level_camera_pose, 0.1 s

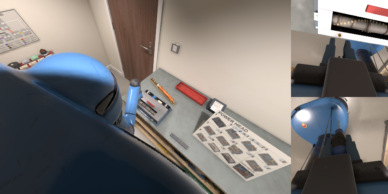R 234 931 -145, 0 100 0, 66 0 -75, 30. L -72 782 486, 0 100 0, 73 0 -69, 22. Base. Head 44 56. Camera 1728, 0 83 56, 100 0 0
R558733214500600500566500425030 L482696372500600500573500431022 B500500500 E500500

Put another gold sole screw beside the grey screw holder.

R558733214500600500566500425000
